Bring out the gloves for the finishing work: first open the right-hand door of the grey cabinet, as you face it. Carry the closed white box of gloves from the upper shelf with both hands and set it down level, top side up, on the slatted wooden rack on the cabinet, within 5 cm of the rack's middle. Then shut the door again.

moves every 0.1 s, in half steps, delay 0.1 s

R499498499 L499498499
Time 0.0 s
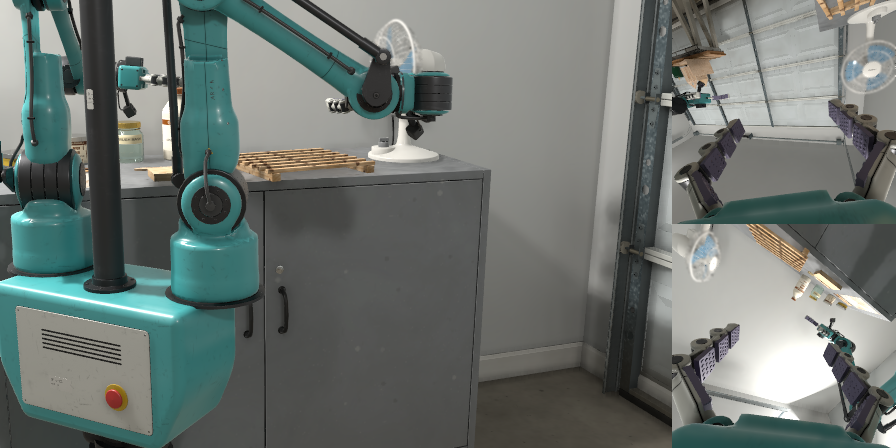C513 R509526641452507587418531452116e446477577 L416527713600507507492505600116e367477616

R499504499 L499504499
R499516499e503518500 L499516499e500518503
R499530499e500536500 L499530499e500536500
R499538499e497546500 L499538499e500546497
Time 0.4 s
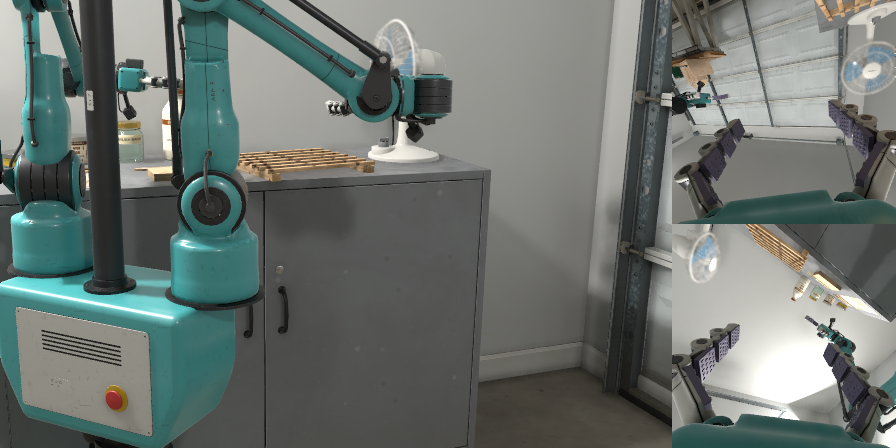C513 R509529641452507587418531452116e446480577 L416530713599507507492505600116e367480616

R499530499e497538500 L499530499e500538497
hold
hold
hold
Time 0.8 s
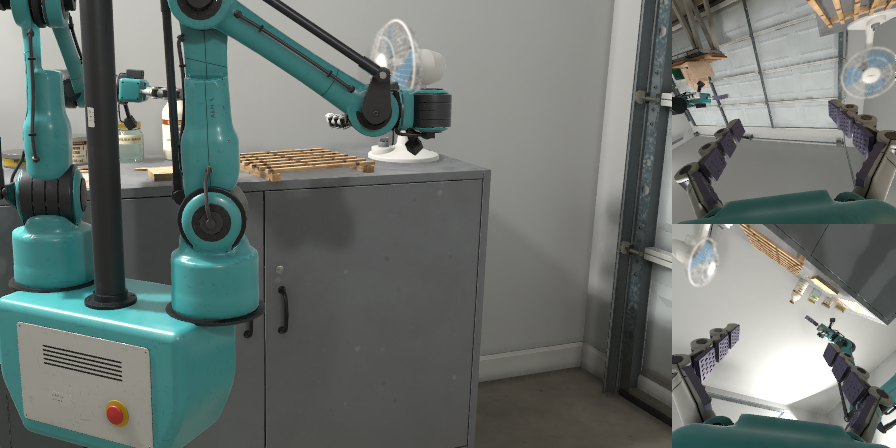C513 R509533641452507587418531452116e446485577 L416534713599507507492505600116e367485616

hold
hold
R493518510496498501497
R488540525491496503492
R480568545486492503500
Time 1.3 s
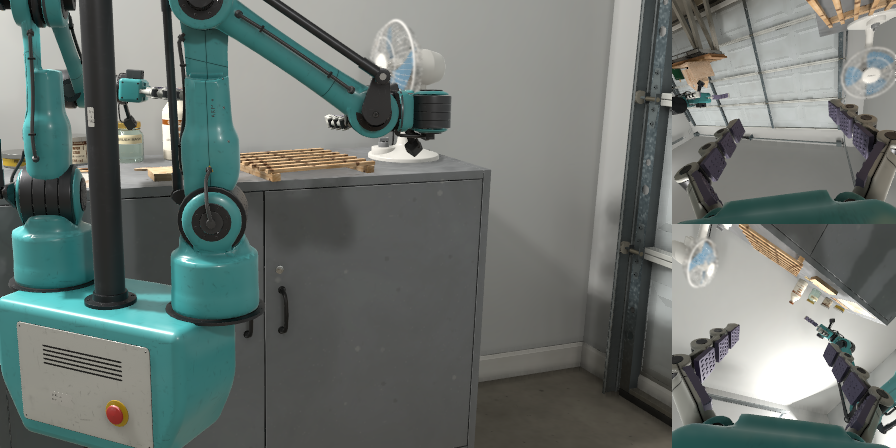C513 R508536643451508587418530451113e448485577 L416534713599507507492505600116e367485616

R477586559483490503489
R472598566479490501500
R472604569476490501494
R471606567476490501500
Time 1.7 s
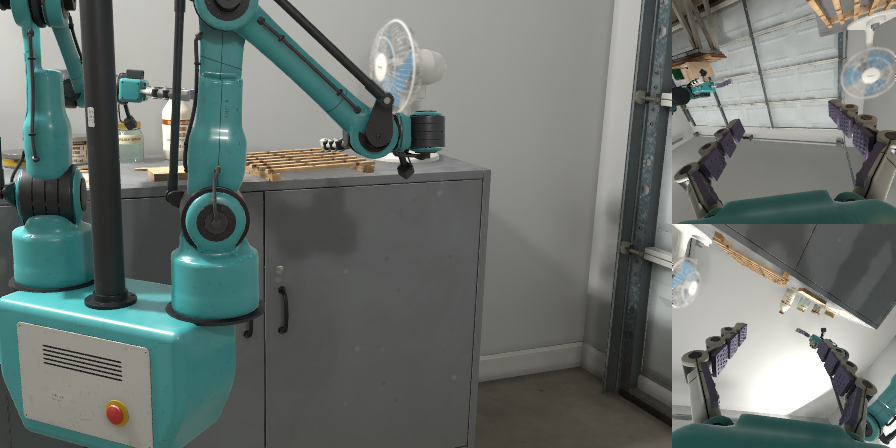C513 R504553654445517582421522443097e458485579 L416534713599507507492505600116e367485616

R471608570477490500495
R471608570476490498500
R471606570476490495494
R472606569476490495500
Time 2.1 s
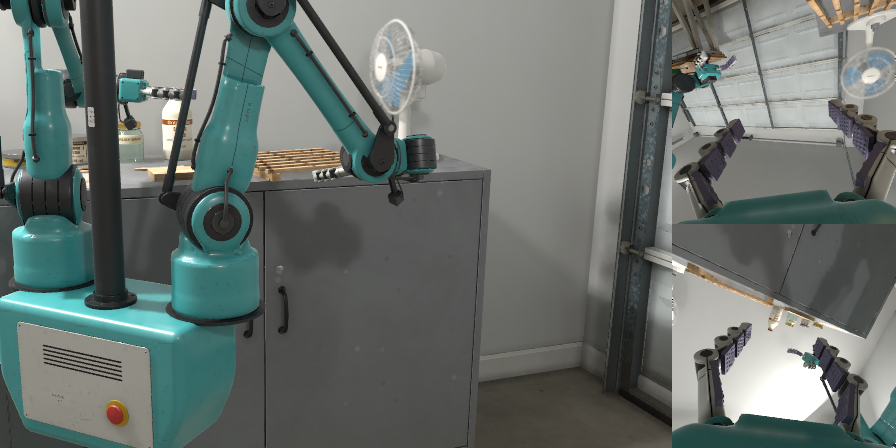C513 R499572667440528575425514435086e471488587 L416534713599507507492505600116e367485616

R472606569477490494494
R472606572477490494500
R472606572479490493494
R472606572480490491500
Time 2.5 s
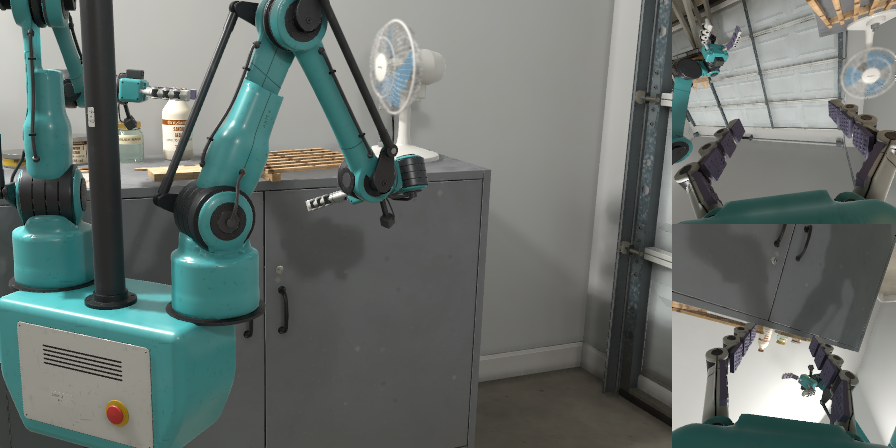C513 R494592680436539567430507429075e483494600 L416534713599507507492505600116e367485615

R472606569482490490494
R472606569482490490500
R472606569482492490494
R471606570483492488500
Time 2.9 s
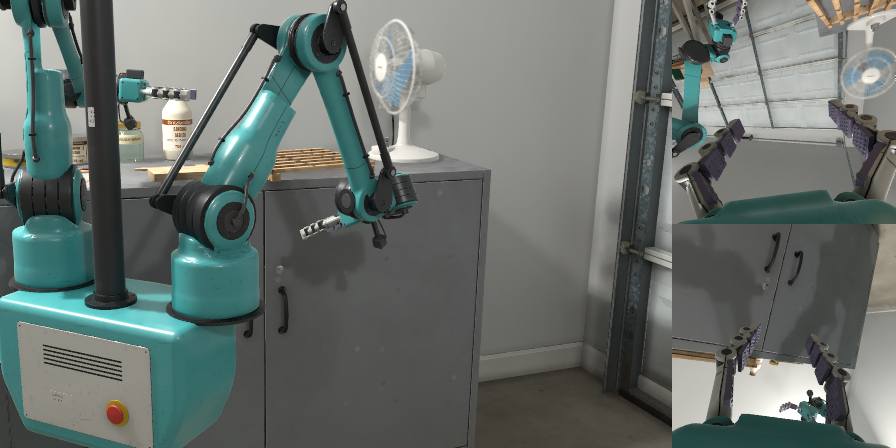C513 R489611693434549558435502424063e489504616 L416534713599507507492505600116e367485615

R472606572485492487495
R472604572486492486500
R474604570486492486494
R472604569486492486500
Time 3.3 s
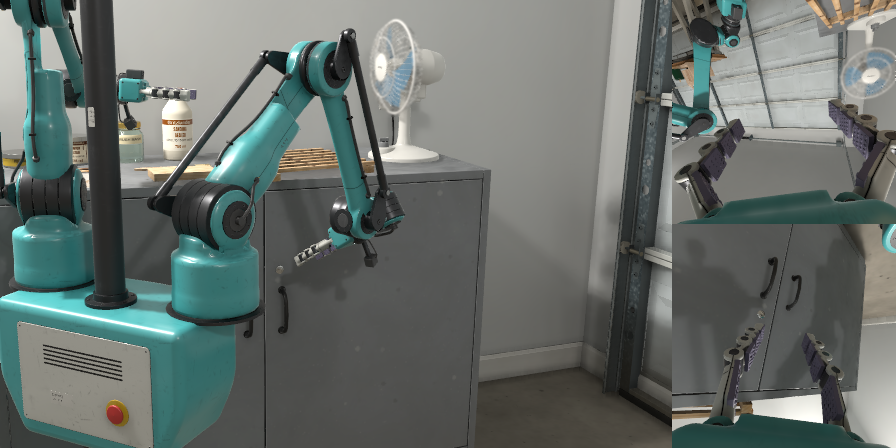C513 R484630706436558549439500421053e491517631 L416534713599507507492505600116e367485615

R474604570487492484495
R474602568490492484500
R476596565490492484497
R481578552493494487500
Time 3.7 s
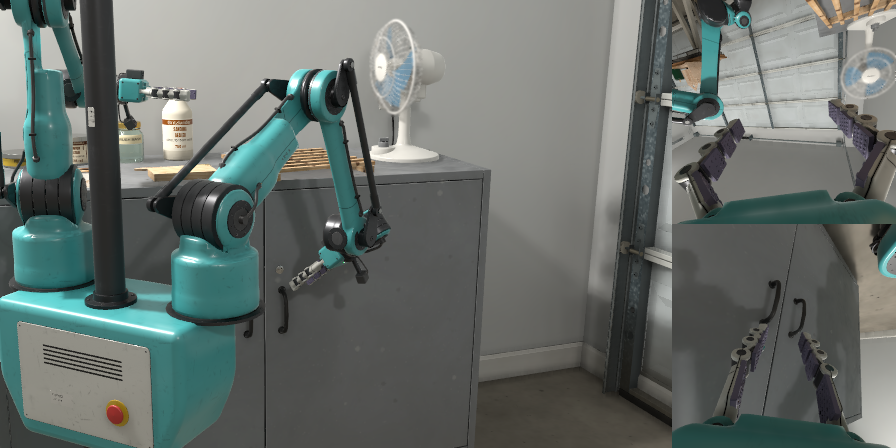C513 R479649718439567542443499418045e489530643 L416534713599507507492505600116e367485615

R485556539496494490500
R491530520
hold
hold
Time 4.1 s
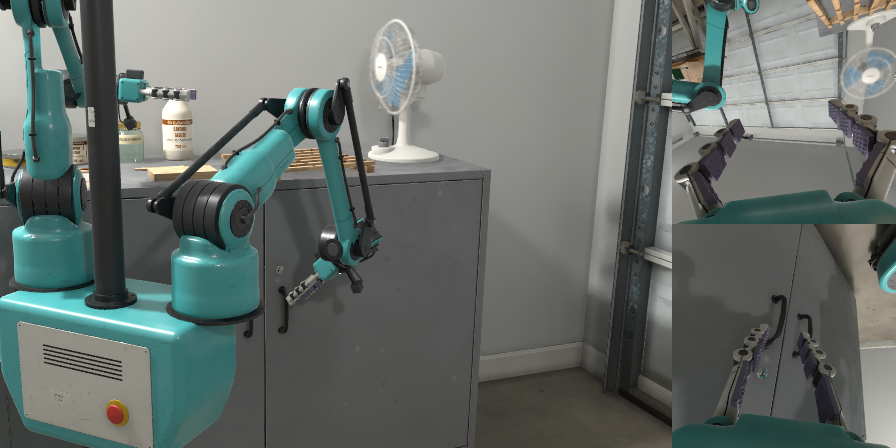C513 R477657723440570539446500416045e488537648 L415534713599507507492505600116e367485615

hold
hold
L500498497
R499494499
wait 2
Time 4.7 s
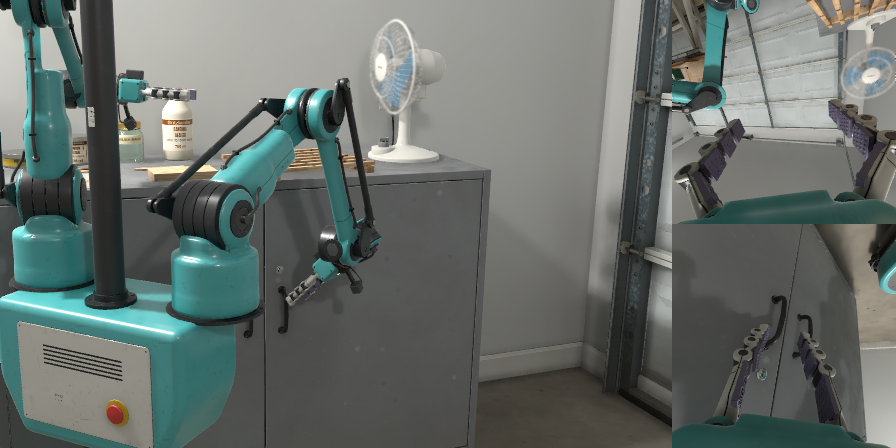C513 R477657723441570539445500416045e488536648 L416534713599507507492505600116e367485615

hold
R489510508500500500497
R474528517
R461542526500500500492
R459548529500500500492
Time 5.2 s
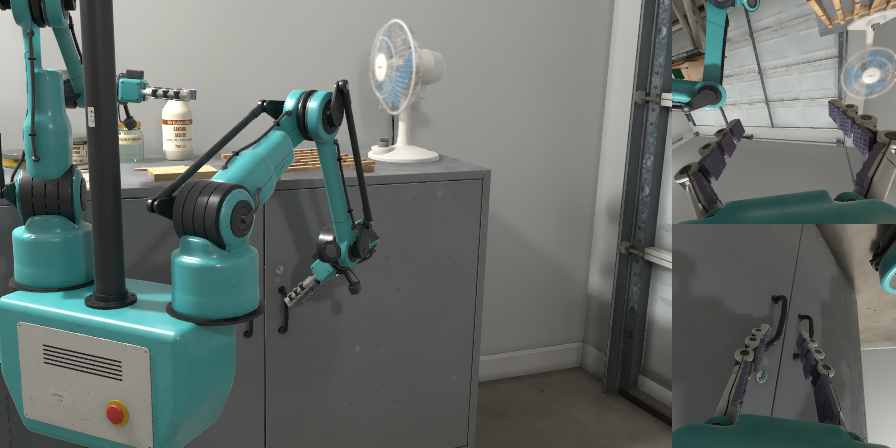C513 R475660725441570539445500416039e486540650 L416534713599507507492505600116e367485615

R460546528
R467538524
R477522514
hold
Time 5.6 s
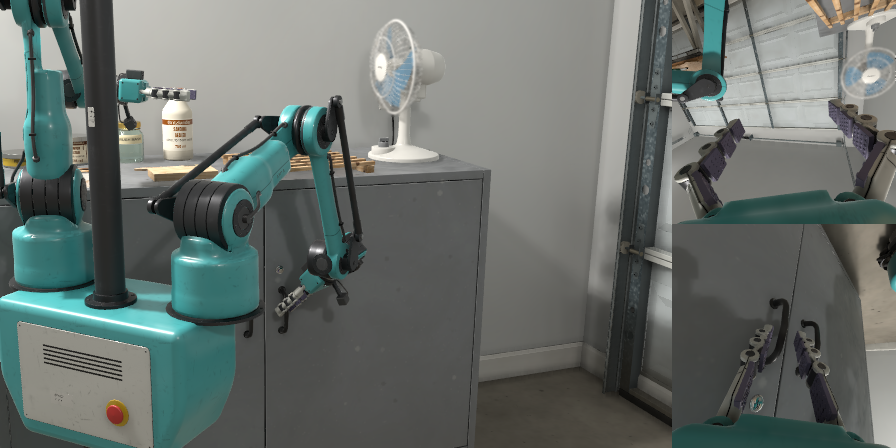C513 R468668730440570539446500416034e483547654 L416534713599507507492505600116e367485615

R497500500
R501498499500502500466
hold
hold
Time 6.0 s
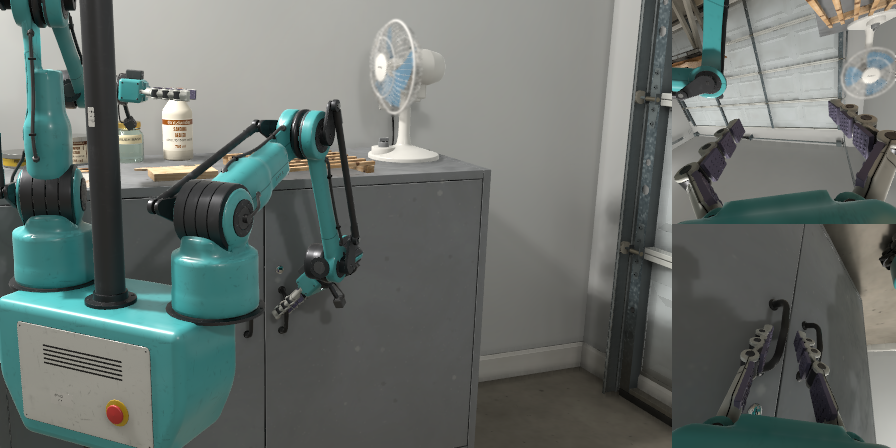C513 R467669731441570539445500416033e483548655 L415534713599507507492505600116e367485615

R499496499
R496496496500498500500
R496496496
R497496494
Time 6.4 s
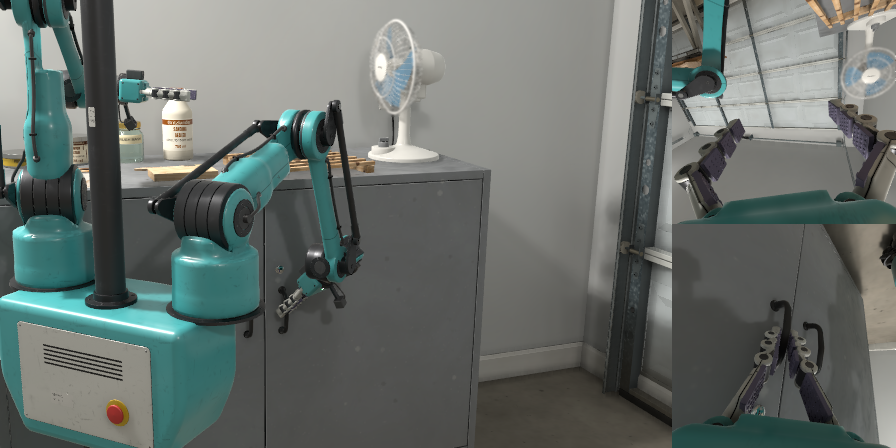C513 R468669731441571539445499417011e483548655 L416534713599507507492505600116e367485615

R500496486501496499500
R506496475501494499500
R515496458501490499500
R523496444501488499500
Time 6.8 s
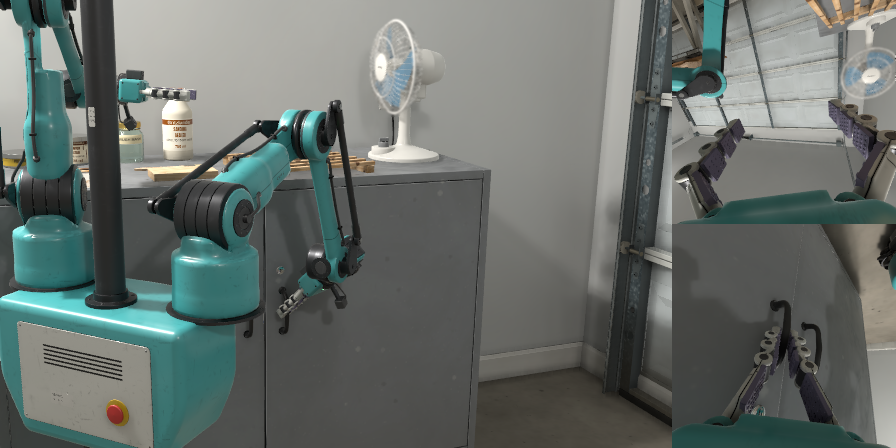C513 R469669729440570538446499416011e485547654 L416534713599507507492505600116e367485615

R532496433501484499500
R538496427501484499500
R541496424501482499500
R542496426501482499500
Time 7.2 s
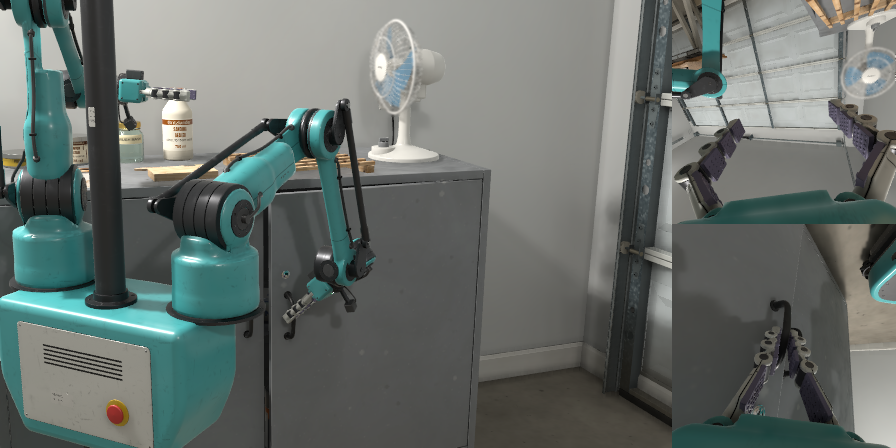C513 R475669718437571532453499412011e490546650 L416534713600507507492505600116e367485615

R541496430503484500500
R539496437503484500500
R532496447504488499500
R523496461504490499500
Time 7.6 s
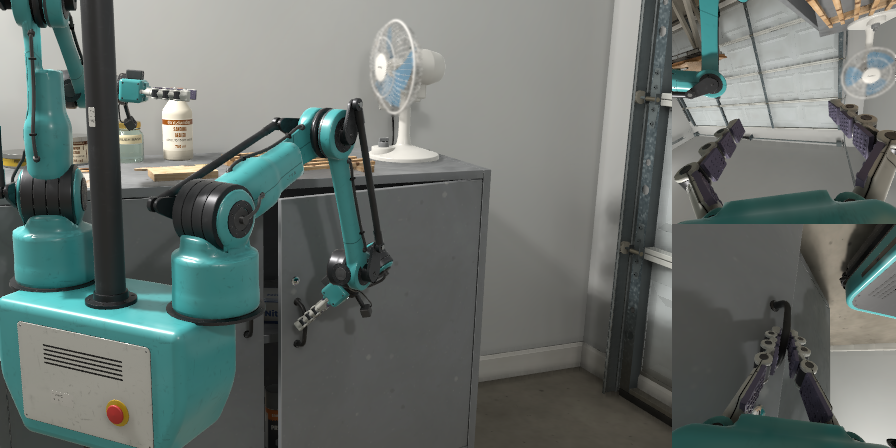C513 R482669707434571526462499408011e496546647 L416534713599507507492505600116e367485615

R513496476
R504496487503496500500
hold
hold
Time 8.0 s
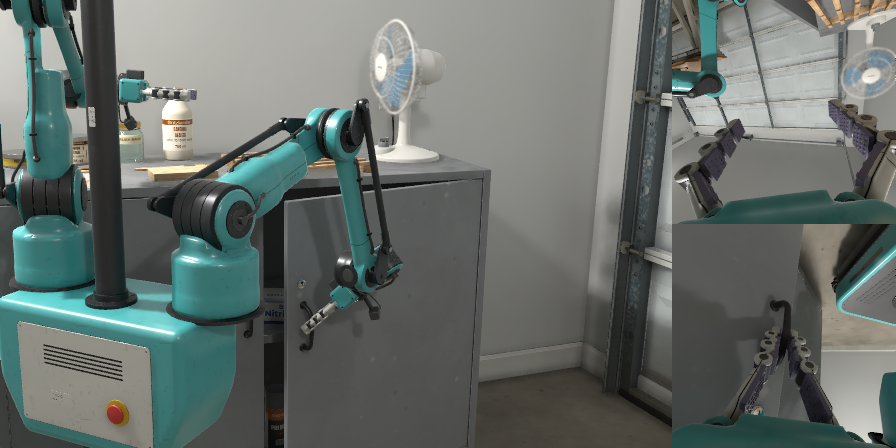C513 R485669703434571524465499406011e498546646 L416534713599507507492505600116e367485615

hold
R496496496503498500521 L492498500507498504500
R499492496503498500526 L483500503514496509500
R510478490 L473502504524492516500
R527460485501500496528 L467502507529490522496
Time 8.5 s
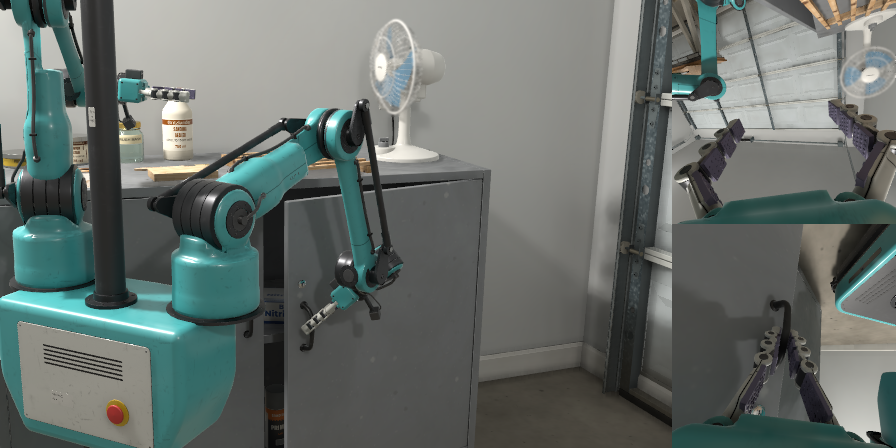C513 R485669703433570524466499406025e498545645 L414534713599510509491500600116e367485613

R539432474502498490500 L465504509534490526500
R539408465502494484504 L462504509535490527495
R530390457500490477500 L462504509535492527500
R519382454499488470500 L462504509534494529500
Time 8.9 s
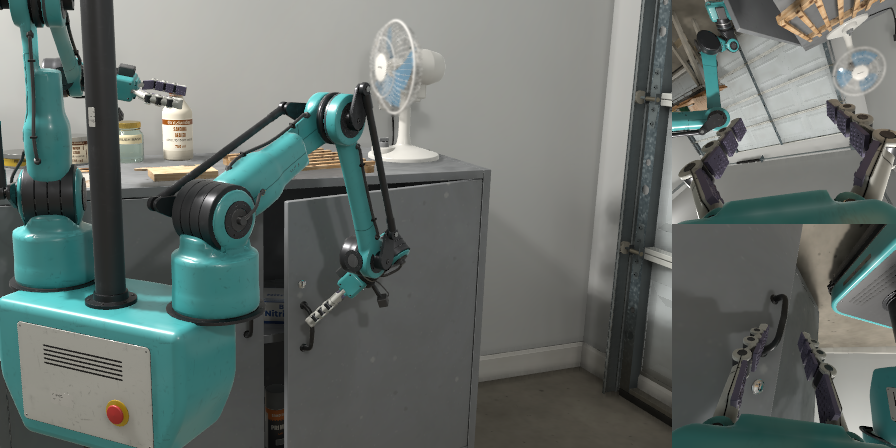C513 R492657698437574523468502405048e497530638 L408536715596522518487478597111e369485607

R506382455499486465500 L462504509534496529500
R496386459502482462504 L462504509534496532497
R491392462503480460500 L462504509534496532500
R489398466503480460500 L463504508534498532500
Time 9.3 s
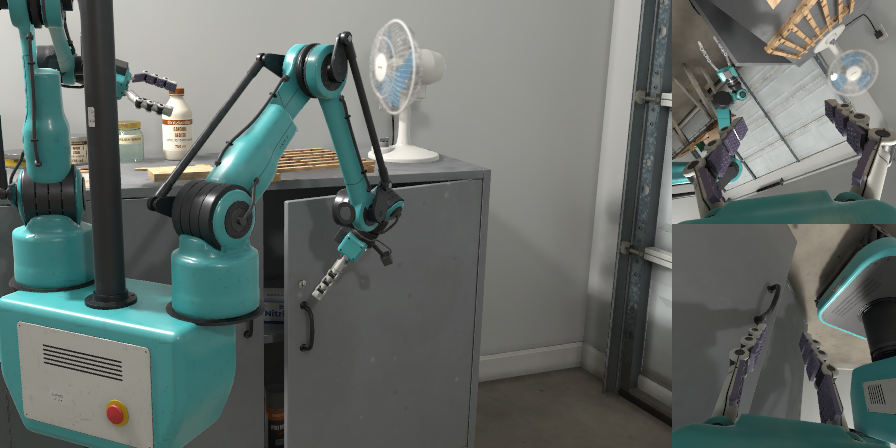C513 R493636691453586518478508403052e483507625 L401537717590534526490456589108e370485601

R486406472505480462500 L463504508534498532500
R486412477505478462504 L462504509532500533500
R485418481508478462500 L463504508529502533500
R485422484508478462500 L465504509529502533496
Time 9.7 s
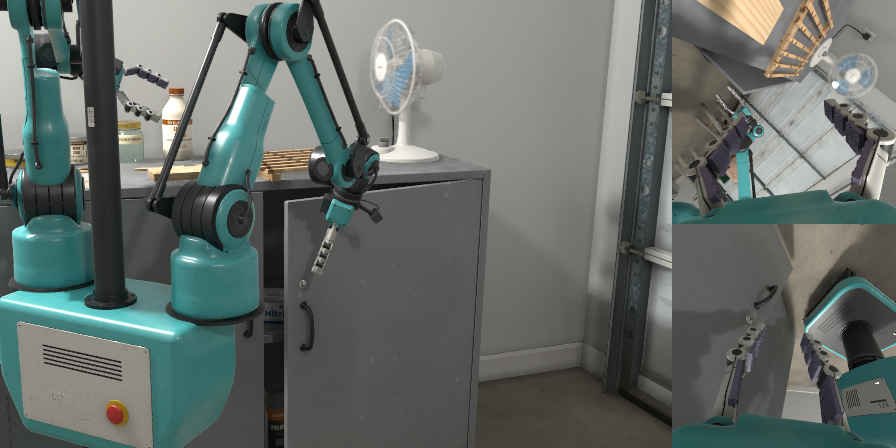C513 R491620686472595515493514401056e468493610 L395538719582545535501438578108e372486597

R482426487509476463500 L465504509529504533500
R480430491508476465503 L465504507531504534495
R479436495508476465500 L463502508529504536500
R480440500508476465500 L466502508529506536500
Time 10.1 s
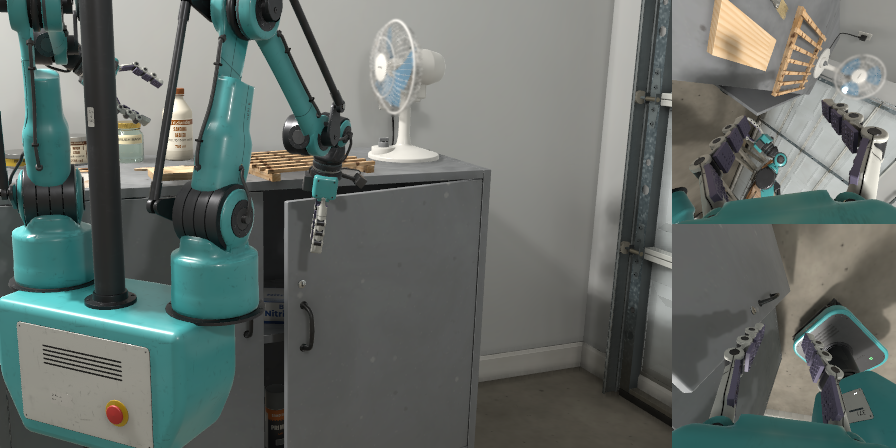C513 R488607684492598517511518402059e457487595 L388539721573554542517427566102e373487593

R480444503510474465500 L466502508526508536500
R477448505512474466503 L466504508526508536500
R477452508512474466500 L466504508525508537500
R476456510510472468500 L465502507525508537496
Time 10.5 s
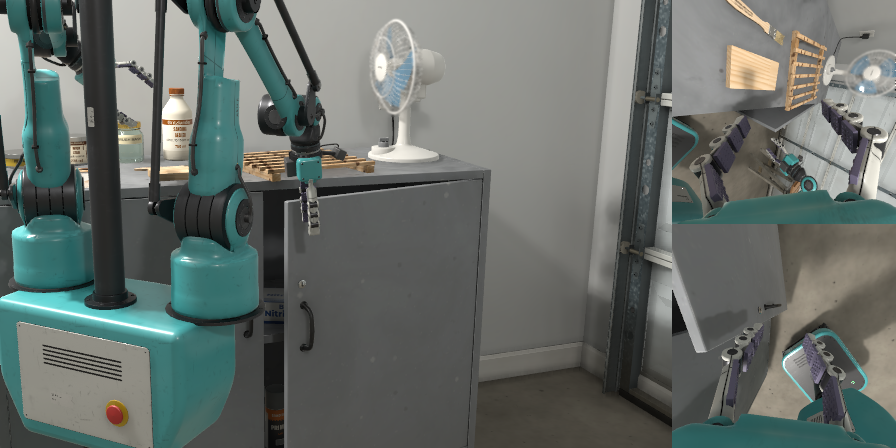C513 R484598685510597523530519407062e451485584 L382540723562562548536423552102e374487591

R474460514510472468500 L465502507524510539500
R474462517510472468503 L466502508524510539495
R471466519510472468500 L466502508522512537500
R471468522512472469500 L467502507522512537500
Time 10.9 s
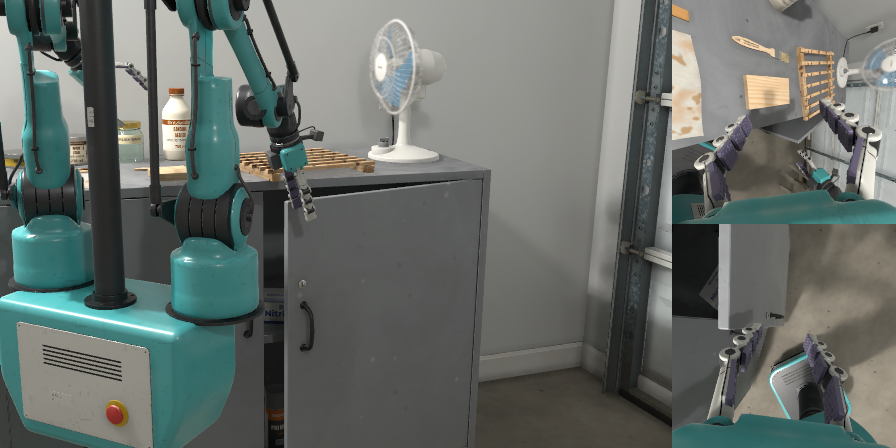C513 R480591688524592531549516414065e449485577 L376541725550567554557427538097e375488588

R471472525512472469500 L466502508521512538500
R471476528512472469503 L467502507519512540500
R470482529512470469500 L467502507519512540500
R471486534513470470500 L467502507518514538496
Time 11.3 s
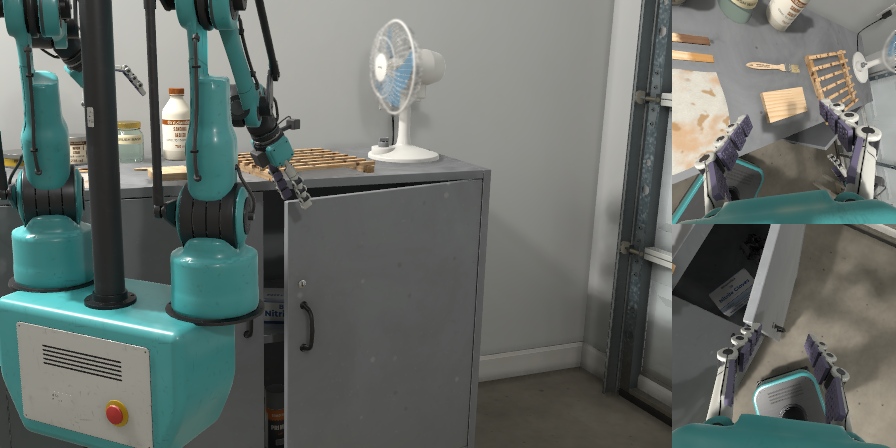C513 R475587692535583542566510425068e449485575 L370542726539571559575439524097e375489586

R475496541512472472500 L467502507516514540500
R484508549512474475500 L466502508516514540495
R499528557509480480500 L466502508515514541500
R515546558506486486503 L467502507515516541500
